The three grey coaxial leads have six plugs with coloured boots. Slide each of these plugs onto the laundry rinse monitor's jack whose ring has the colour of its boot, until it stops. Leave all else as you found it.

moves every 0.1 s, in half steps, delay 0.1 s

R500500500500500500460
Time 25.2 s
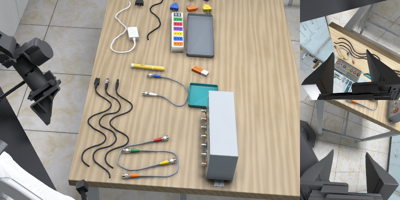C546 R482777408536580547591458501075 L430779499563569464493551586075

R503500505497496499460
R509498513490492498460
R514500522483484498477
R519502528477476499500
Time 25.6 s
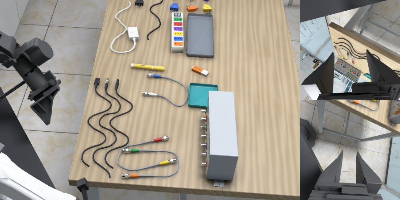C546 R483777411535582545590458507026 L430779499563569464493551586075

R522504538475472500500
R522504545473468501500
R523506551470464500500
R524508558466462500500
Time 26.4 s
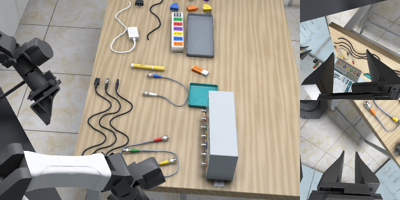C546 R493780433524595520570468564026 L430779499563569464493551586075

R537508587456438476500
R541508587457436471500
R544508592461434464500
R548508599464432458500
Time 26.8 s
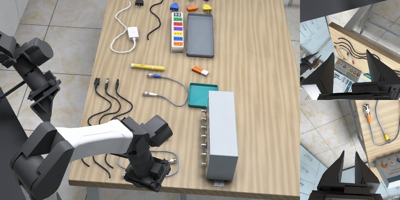C546 R503781452541591506528481594026 L430779499563569464493551586075

R547506602471432454500
R544504604475434452500
R540504597480438454500
R533508584483446459500
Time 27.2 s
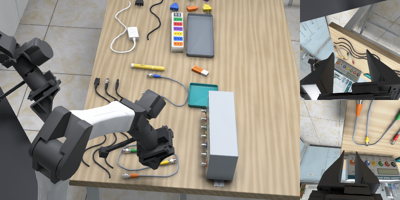C546 R511783471563577515484494598026 L430779499563569464493551586075

R524516558489462470500
R511528530493480486500
R504530507495492496500
hold
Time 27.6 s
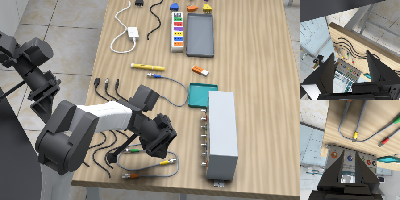C546 R514786476568571520471500596026 L430779499563569464493551586075

hold
hold
R502520504501502497500
R508534507503502496500
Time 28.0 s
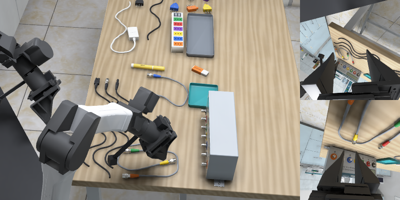C546 R514788477569570521472500596026 L430779499563569464493551586075

R515542510504504495500
R515542515506504494500
R515542515508504494500
R515542510506502494500
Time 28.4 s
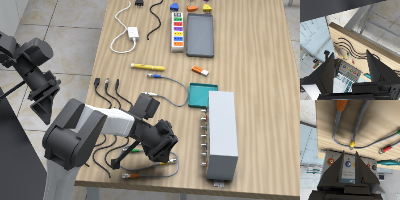C546 R517794479571567522473497596026 L430779499563569464493551586075

R510538506
R506530499
R504520495
hold
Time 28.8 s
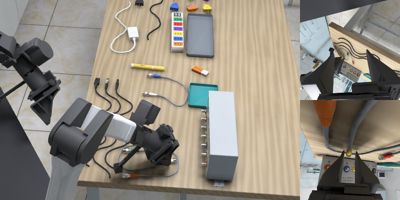C546 R518799480572565523474495596026 L430779499563569464493551586075

hold
hold
R500508496498502501474
hold
hold
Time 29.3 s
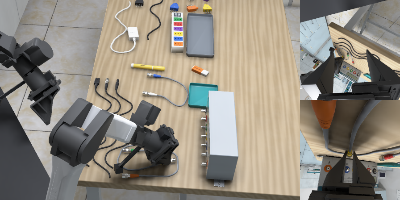C546 R518799481573565523474495596010 L430779499563569464493551586075

hold
R500494496498500501500
R501468502500500500500
R498434513501502497500
R493400526504506495500
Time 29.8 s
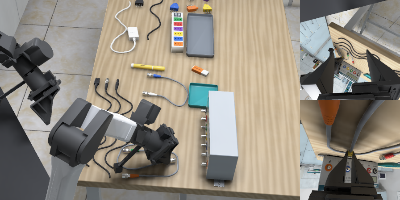C546 R518793481572566521475496597010 L430779499563569464493551586075

R492396545505510497500
R494416562504516500500
R505446570503520501500
R517478575503524501500
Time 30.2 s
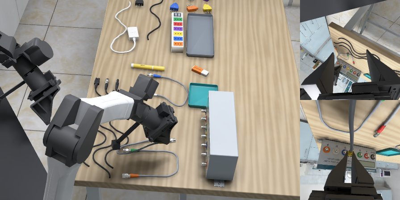C546 R517780491574565516483494598010 L430779499563569464493551586075

R533508566501526502500
R548528556501528502500
R554544537500526500500
R559554514502524499500
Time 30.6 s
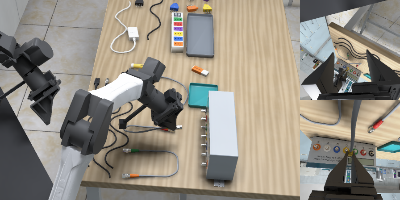C546 R525784501575566505500493600010 L430779499563569464493551586075

R561548495502520499500
R553530488501510502500
R536512490
R520504494
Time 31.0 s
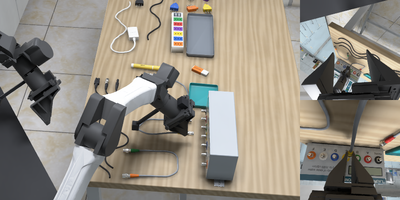C546 R534790500575566499508492599010 L430779499563569464493551586075

hold
hold
hold
R505502497
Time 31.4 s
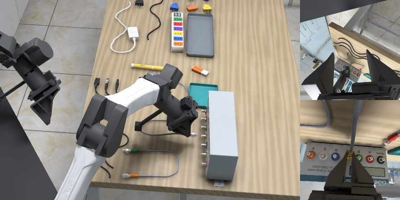C546 R535790500575566499508492599010 L430779499563569464493551586075

R511502494
R514502493498500501500
R516504492
R516500496
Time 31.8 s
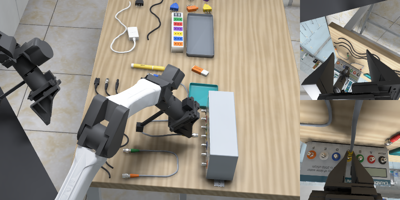C546 R536790499575566499508493599010 L430779499563569464493551586075

R517496498502502499500
R526490498503504494500
R532486497504506491500
R528490497502506492500
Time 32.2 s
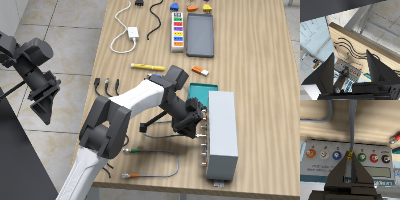C546 R539790498575566498509493599010 L430779499563569464493551586075

R528488497
hold
hold
hold
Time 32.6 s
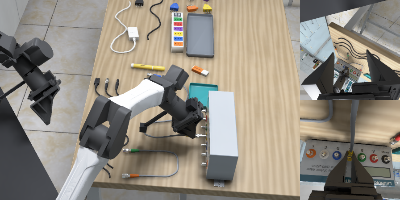C546 R539790498575566498509493599010 L430779499563569464493551586075

R524492503505506493500
R523496508507504492500
R521498509508504494500
R521498509
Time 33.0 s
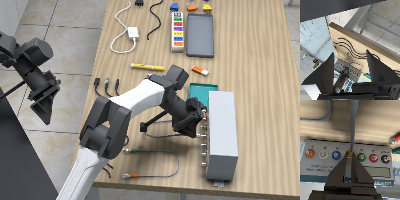C546 R539790499575566498509492599010 L430779499563569464493551586075

R533492507509506491500
R547484503510510485500
R548482504
hold
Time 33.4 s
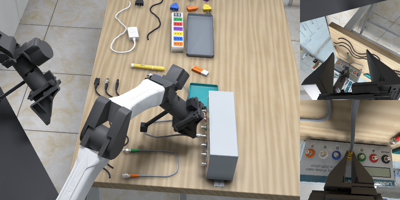C546 R540790498576565497510493599010 L430779499563569464493551586075

R539484504511508487500
hold
hold
hold
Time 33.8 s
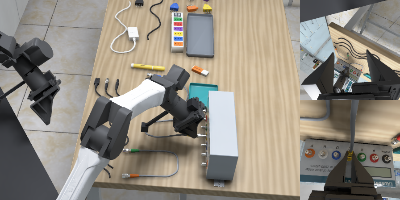C546 R540790498576565497510493599010 L430779499563569464493551586075

hold
R558472490510512477500
R582458475510518468500
R615438457512530455500
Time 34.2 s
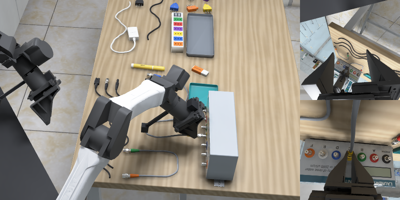C546 R541789498577563498509493599010 L430779499563569464493551586075

R652414437518544445500
R685386413524558433500
R710362396528568424500
R708356392528570424500
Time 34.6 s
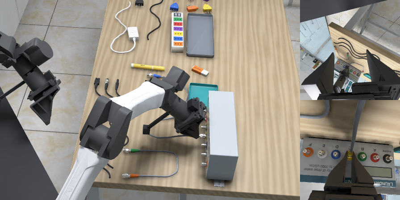C546 R544789496579561496510493599010 L430779499563569464493551586075

R700360399529566426500
R672382423525554437500
R636412449521542450500
R599440468516528467500
